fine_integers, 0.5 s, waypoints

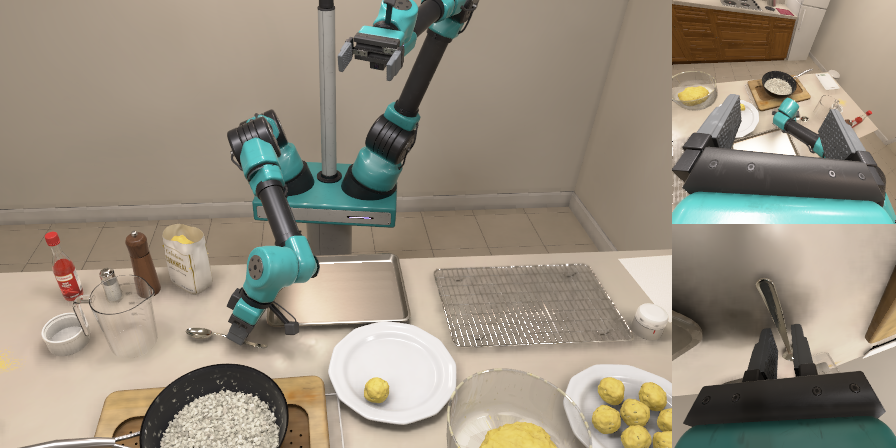R 833 -98 27, 17 -42 -89, 96 -12 24, 20. L 550 152 531, 92 -30 -24, -30 -95 4, 94. Camera 1651 209 926, -81 -9 -58, -10 99 -1
83290,-9823,2670,20605,17305,-2021,1997,55040,15168,53092,22914,-3168,17852,9400

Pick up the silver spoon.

83280,-9828,2236,20600,17310,-2027,1997,55042,15172,53091,22915,-3168,17852,9400
